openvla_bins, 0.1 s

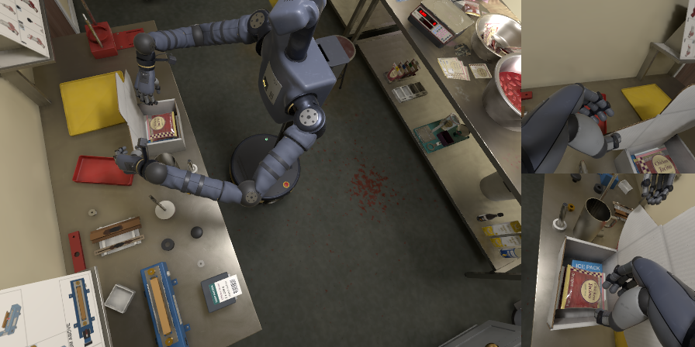R -444 -327 1115, -8 19 98, -23 95 -21, 33, tips 15 22 125, 21 71 126, 4 71 125, -12 71 122, -28 74 109. L -481 -90 970, -26 -50 83, 96 -19 18, 28, tips 15 -25 124, 21 -68 125, 4 -69 125, -12 -69 121, -28 -71 109. Base. Camera 2062, 11 -33 -94

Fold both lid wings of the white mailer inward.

128 124 125 121 135 138 79 128 128 128 128 127 128 128 127 128 128 127 128 128 127 128 128 128 128 128 128 128 75 128 128 128 128 128 128 128 128 128 128 128 128 128 128 128 128 128 128
